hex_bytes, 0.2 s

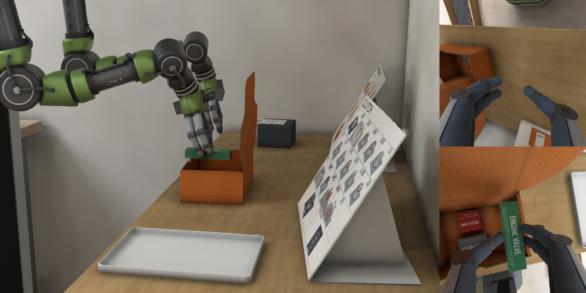R -33 360 1505, 29 92 -25, -25 -18 -95, 26, tips 0 -22 145, 12 21 146, -12 21 147. L -11 369 1821, 18 89 -41, 26 36 90, 35, tips 0 27 145, 12 -25 147, -12 -26 147. Base. Camera 1367, 0 23 97, 100 1 0

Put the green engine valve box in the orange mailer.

7CD7078D58078177C8EA48008008008008008008008008007FF808800800800800B9E800800800800800800800800800800800800
